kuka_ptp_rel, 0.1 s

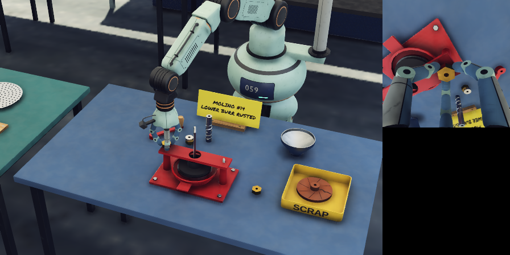R joints 15 56 61 1 58 136, 623 -172 902, -1 0 -100, -88 -47 1, 27, tips 0 -21 146, 19 10 145, -19 10 146. Torso joints 308. Base. Camera 2041 475 2047, -77 -30 -57, -36 93 0

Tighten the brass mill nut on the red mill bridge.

PTP_REL {A1 0.02, A2 -0.01, A3 -0.07, A4 0.11, A5 0.12, A6 10.60}
GRIP(12.0)
